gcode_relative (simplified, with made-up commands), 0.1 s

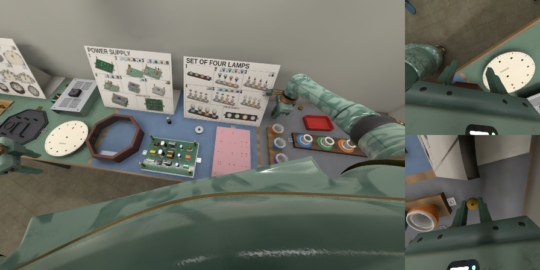R 441 -480 29, 1 0 -100, 94 -34 1, 24. L 371 590 111, 0 0 -100, 93 37 0, 66. Base. Camera 101 -13 629, 44 -9 -89, -21 -98 0

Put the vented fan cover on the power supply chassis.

T1 G91 G1 X-3.9 Y3.6 Z20.8 A0.0 B0.0 C0.0 S13.1
